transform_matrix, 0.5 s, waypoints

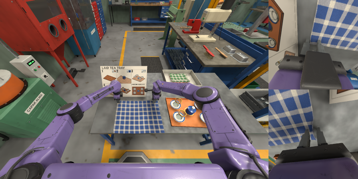R 596 -185 822, -1 0 -100, 100 0 -1, 26. L 595 148 822, -1 0 -100, -100 0 1, 26. Base. Head 0 50. Camera 127 0 1543, 64 0 -77, 0 -100 0
right matrix: -0.002 1.000 -0.009 0.596 1.000 0.002 -0.003 -0.185 -0.003 -0.009 -1.000 0.822; gripper: 0.026
left matrix: 0.000 -1.000 -0.011 0.595 -1.000 -0.001 0.003 0.148 -0.003 0.011 -1.000 0.822; gripper: 0.026
base: 0.000 0.000 0.000
head: 0.002 0.872

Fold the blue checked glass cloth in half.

right matrix: -0.001 0.997 0.079 0.632 1.000 0.001 -0.002 -0.185 -0.002 0.079 -0.997 0.827
left matrix: 0.001 -0.995 0.104 0.614 -1.000 -0.001 0.003 0.147 -0.003 -0.104 -0.995 0.828
